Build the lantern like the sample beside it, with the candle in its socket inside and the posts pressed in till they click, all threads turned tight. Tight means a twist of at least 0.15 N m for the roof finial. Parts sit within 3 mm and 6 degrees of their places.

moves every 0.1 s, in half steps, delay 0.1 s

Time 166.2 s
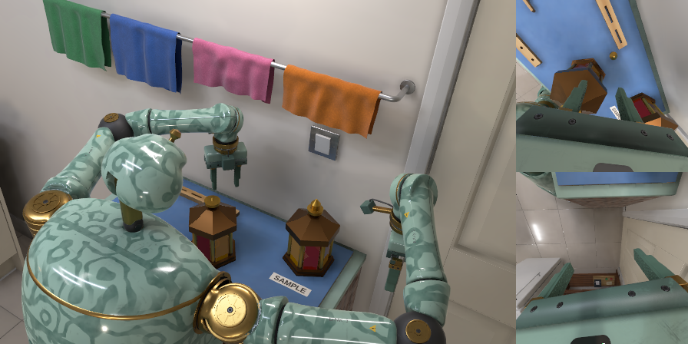C537 R584715451500600500534500594110e574685383 L489734543499600499597501524053e417688541

L515594533
L510598525501502498497
L507594519
L506586513
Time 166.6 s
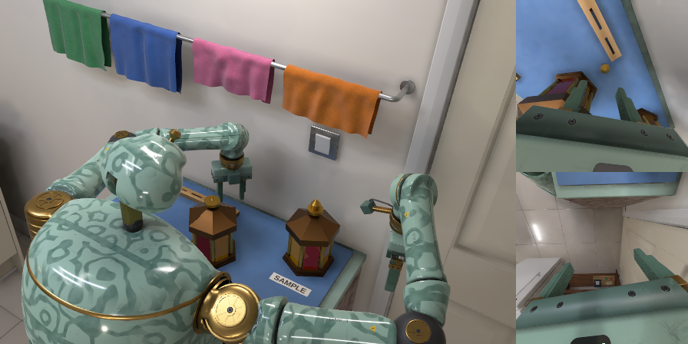C537 R584715450500600500534500594110e574685383 L492753550499600499598501522053e421701540

L503562507
L501536503
L500516500
L499508497
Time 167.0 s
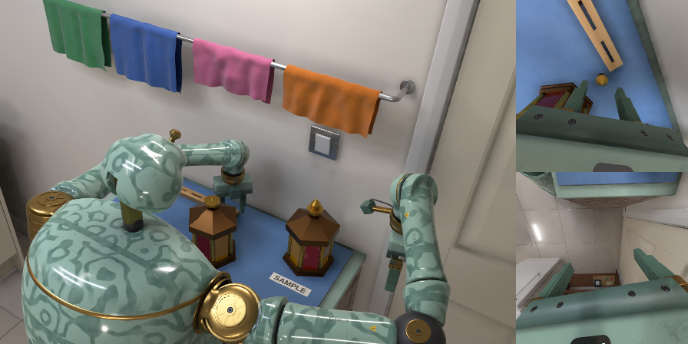C537 R584715450500600500534500594110e574685383 L493767552499600500598501522050e422710538

hold
hold
L500500500
hold
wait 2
